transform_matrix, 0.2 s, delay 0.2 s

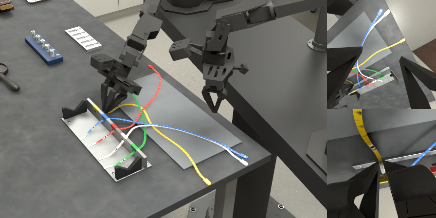R 533 23 25, 56 21 -81, -32 95 2, 6. L 343 295 179, 1 -1 -100, 62 79 0, 65. Camera 842 1137 859, -32 -74 -59, -92 39 1
right matrix: -0.768 -0.320 0.555 0.533 -0.245 0.947 0.207 0.023 -0.592 0.023 -0.806 0.025; gripper: 0.006
left matrix: -0.787 0.617 0.013 0.343 0.617 0.787 -0.005 0.295 -0.013 0.004 -1.000 0.179; gripper: 0.065

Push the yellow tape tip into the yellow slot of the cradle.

right matrix: -0.756 -0.310 0.576 0.536 -0.244 0.951 0.191 0.018 -0.607 0.004 -0.795 0.020; gripper: 0.005
left matrix: -0.787 0.617 0.012 0.343 0.617 0.787 -0.005 0.295 -0.012 0.004 -1.000 0.179
